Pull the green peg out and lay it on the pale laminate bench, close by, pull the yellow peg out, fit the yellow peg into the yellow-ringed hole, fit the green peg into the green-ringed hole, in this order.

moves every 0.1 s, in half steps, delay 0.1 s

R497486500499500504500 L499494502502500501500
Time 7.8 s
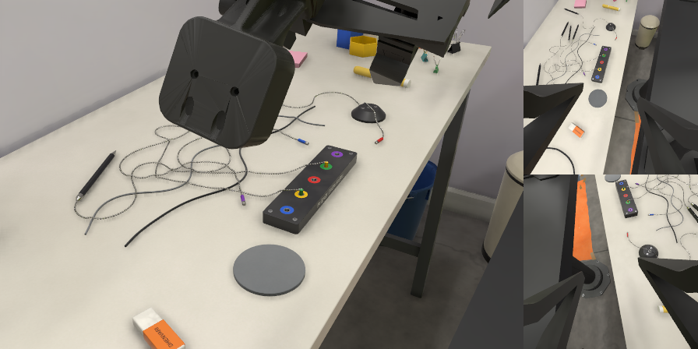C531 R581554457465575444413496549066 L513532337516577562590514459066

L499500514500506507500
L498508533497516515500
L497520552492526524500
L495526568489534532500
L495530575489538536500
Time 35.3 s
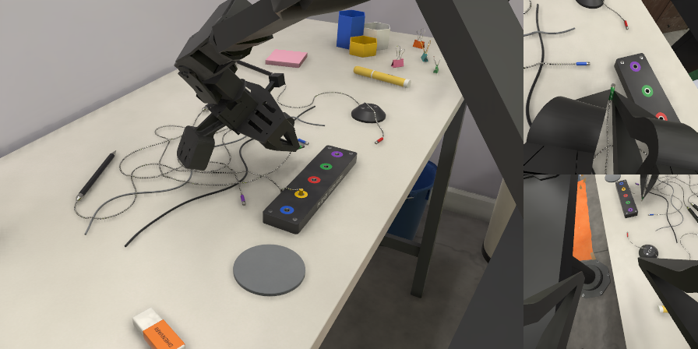C531 R581554457465575444413496549066 L513593413556578528551495414004

L496442512512506518500
L497440508512512531500
L501436506512518541500
L502434504513522547500
L503432502514524549500
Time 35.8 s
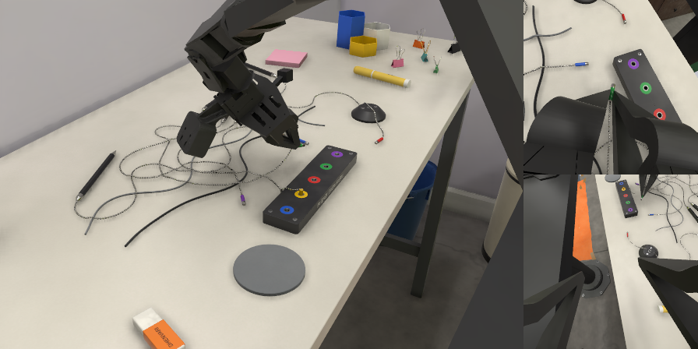C531 R581554457465575444413496549066 L513591413549583526547500412004

L503432502514526552500
L505434504514526552500
L505436504514524552500
L508438503514524552500
L508440503514524552500
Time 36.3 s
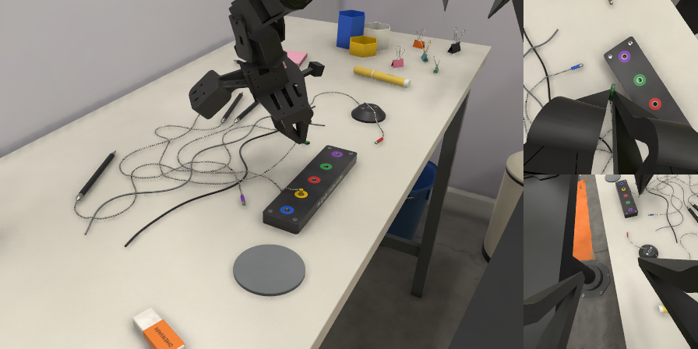C531 R581554457465575444413496549066 L514588411526594522530514406004

L510442503514524552500
L512444504514526552500
L512446504515526551500
L514448505515526551500
L515450503515526551500
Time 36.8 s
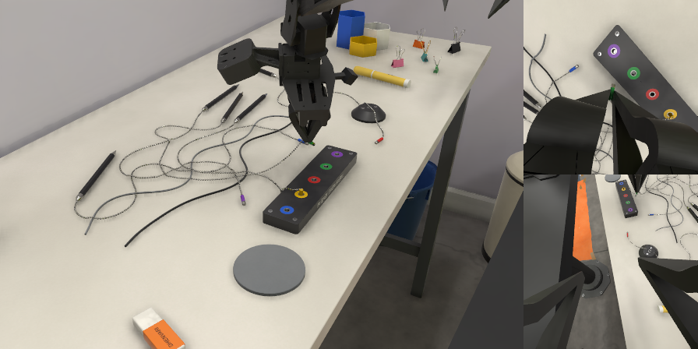C531 R581554457465575444413496549066 L516585410498597523508523403004

L515450503515526551500
L516452505515526551500
L518454506514528549500
L519458504514528549500
L521460505514528549500
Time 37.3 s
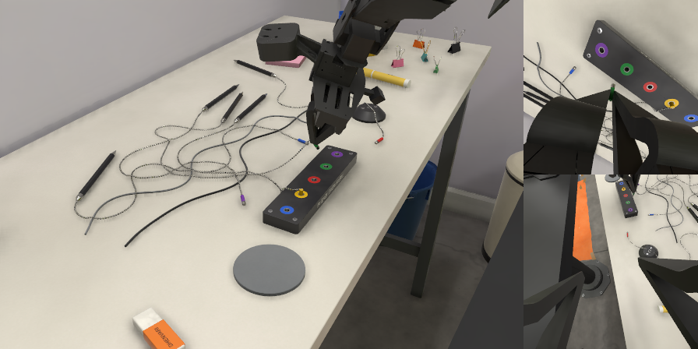C531 R581554457465575444413496549066 L519584409470591529482525405004

L521462505514528549500
L521466505512528548500
L520484502508528550500
L518500498504528550500
L517506497502526546500
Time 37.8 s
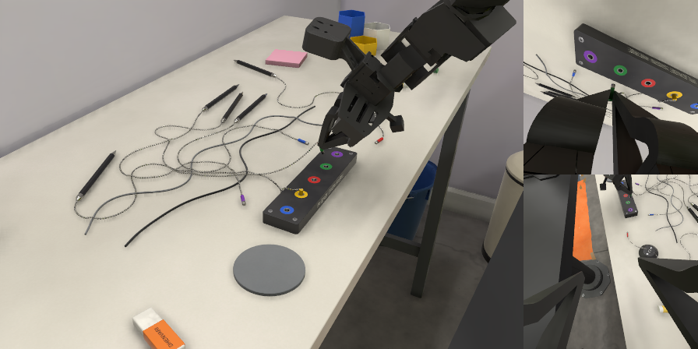C531 R581554457465575444413496549066 L522584408449577539460519410004

L512512497500524542500
L511510498500520534500
L511508498500516527500
L508504499502512518500
hold
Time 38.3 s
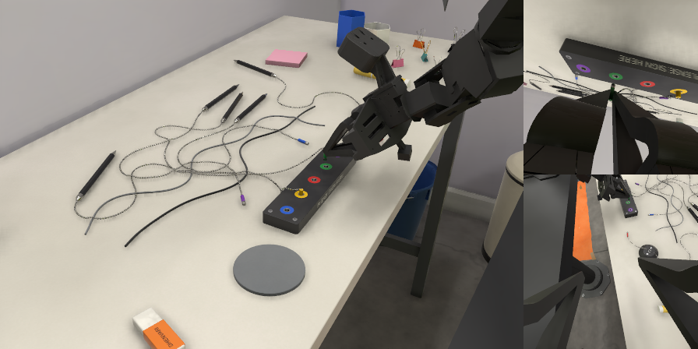C531 R581554457465575444413496549066 L524587408438563546446508416004

hold
hold
hold
L500498503501500498500
L501500506501500496500
hold
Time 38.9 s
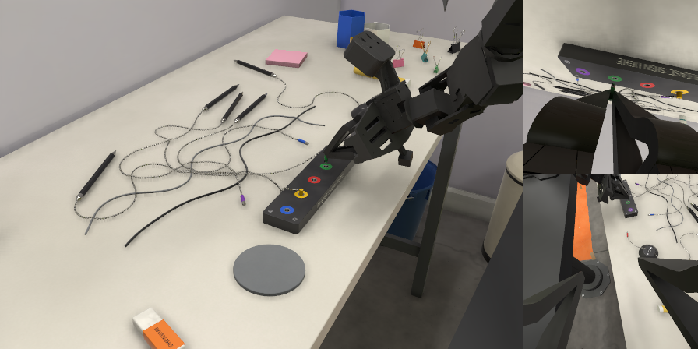C531 R581554457465575444413496549066 L525587407437561548444507418004

L500498507
hold
hold
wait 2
L500494507502500501500
L499498504
